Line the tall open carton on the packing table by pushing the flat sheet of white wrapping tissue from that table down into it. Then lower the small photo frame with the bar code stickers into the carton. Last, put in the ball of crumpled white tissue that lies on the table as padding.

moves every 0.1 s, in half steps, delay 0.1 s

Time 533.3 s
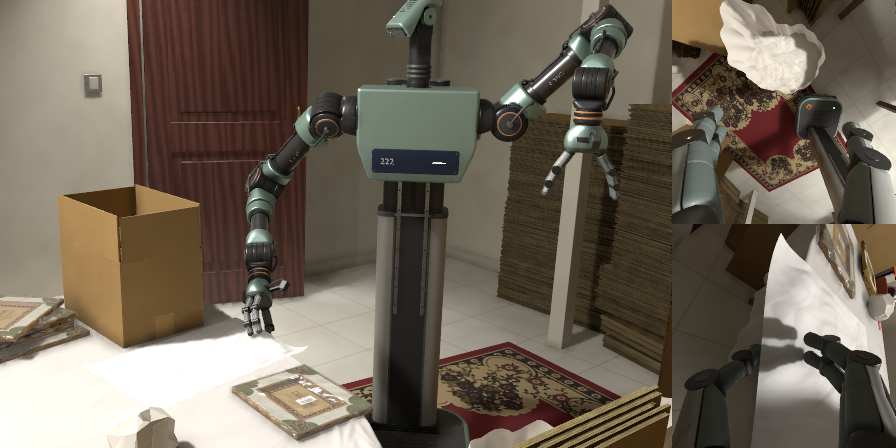C514 R461672654510561422462430440041t500470645i512528647m488528647e454602774 L641576637501600499401501511126t500575645i512426647m488426647e673489709

R507492507t500505500i500495500m500495500
R507492507t500505500i500495500m500495500
R505492507t500505500i500495500m500495500
R505492509t500505500i500496500m500496500
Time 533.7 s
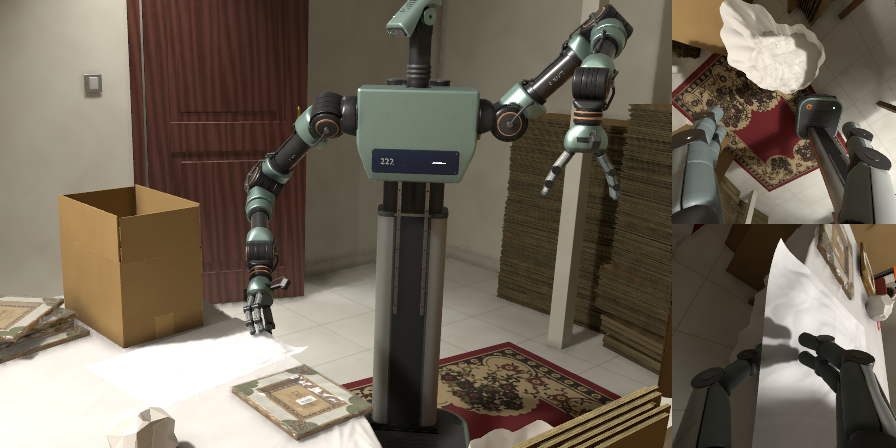C514 R462671655510561422462430440027t500477645i512522647m488522647e454601775 L641576637501600499401501511126t500575645i512426647m488426647e673489709

Rt500506498i500494498m500495498
R505492507t500503500i500497500m500497500
R505490507t500504500i500495500m500496500
R505488509m500497501
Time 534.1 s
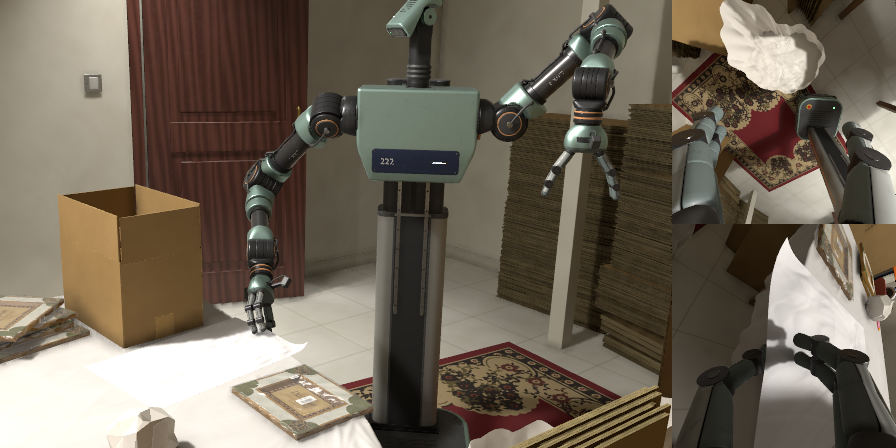C514 R462670655510561422462430440019t500482645i512517646m488518646e453600775 L641576637501600499401501511126t500575645i512426647m488426647e673489709

R505488509t500504500i500496500m500496500
R505490509t500504500i500495500m500495500
R505490509t500504500i500495500m500495500
Rt500504500i500495500m500495500
